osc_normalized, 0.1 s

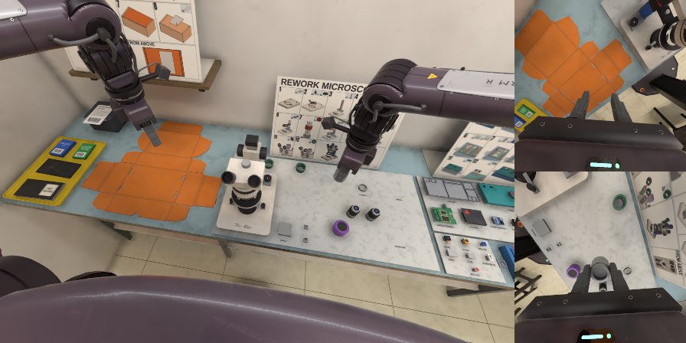R 512 -172 166, 1 0 -100, 94 -33 1, 35. L 475 350 264, 0 -1 -100, -71 -70 0, 40. Base. Camera 128 13 671, 56 9 -82, 16 -99 0

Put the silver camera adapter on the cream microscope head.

[-0.026, 0.112, 0.111, -0.002, 0.005, 0.139, 0.56, 0.000, 0.003, -0.001, 0.000, 0.000, 0.000, 0.28, 0.000, 0.000, 0.000]
